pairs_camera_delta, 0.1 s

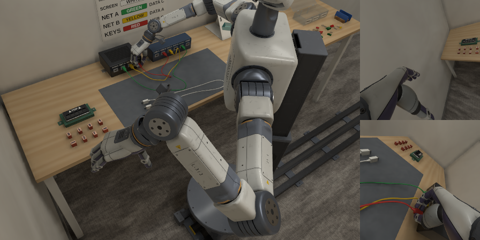R -220 -304 1647, -8 68 73, -83 36 -42, 10, tips 15 34 124, 24 59 125, 6 59 125, -10 42 56, -22 42 51. L -136 99 729, -4 66 75, 99 11 -4, 96, tips 15 12 123, 21 -106 124, 4 -106 125, -13 -107 122, -28 -104 102. Base. Camera 1097, 4 -66 -75

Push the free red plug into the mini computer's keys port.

R: position x=-2 y=-3 z=+4 rotation rx=+0.0 ry=+0.0 rz=-0.1 grip=-10 thumb thumb_x=+4 thumb_y=+27 thumb_z=-11 index index_x=-2 index_y=-13 index_z=-5 middle middle_x=-1 middle_y=-13 middle_z=-6 ring ring_x=+0 ring_y=+0 ring_z=+0 little little_x=+0 little_y=+0 little_z=+0 | L: position x=+0 y=+0 z=+0 | base forward=+0 left=+0 turn_left=+0.0
